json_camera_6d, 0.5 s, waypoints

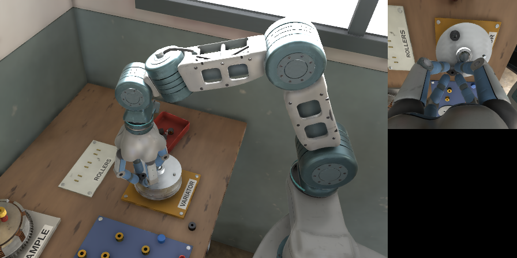R -122 108 857, -5 72 69, 50 61 -61, 23, tips 0 -21 157, 19 0 157, 0 21 158, -21 0 157. Camera 764, 5 -72 -69
{"arm": {"position": [-0.122, 0.108, 0.857], "rotation": [0.863, -0.316, 0.395, 0.503, 0.613, -0.609], "gripper": 0.023, "thumb": [0.000, -0.021, 0.157], "index": [0.019, 0.000, 0.157], "middle": [0.000, 0.021, 0.158], "ring": [-0.021, 0.000, 0.157]}}

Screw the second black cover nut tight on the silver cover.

{"arm": {"position": [-0.122, 0.109, 0.858], "rotation": [0.891, -0.279, 0.359, 0.452, 0.630, -0.632], "gripper": 0.000, "thumb": [0.000, -0.012, 0.154], "index": [0.008, 0.000, 0.153], "middle": [0.000, 0.007, 0.153], "ring": [-0.009, 0.000, 0.153]}}
